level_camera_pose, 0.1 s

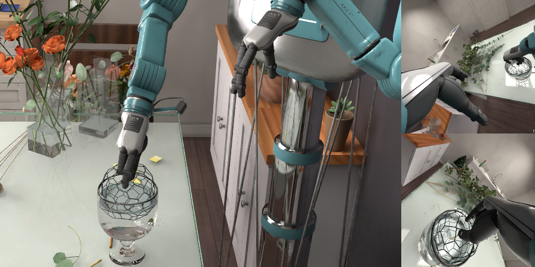R -112 720 1221, -11 99 -7, -19 -9 -98, 13, tips 15 27 124, 15 68 125, 6 44 68. L 132 471 1192, 0 100 0, 63 0 77, 96, tips 15 12 123, 21 -106 124, 4 -106 125. Camera 927, 2 44 90, 100 -6 0
R472680555489599493481491402013t500500500i500500500m500500500 L533618548500600500563500577096t500500500i500500500m500500500

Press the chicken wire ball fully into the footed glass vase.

R472671555489599493481491402011t500502500i500498500
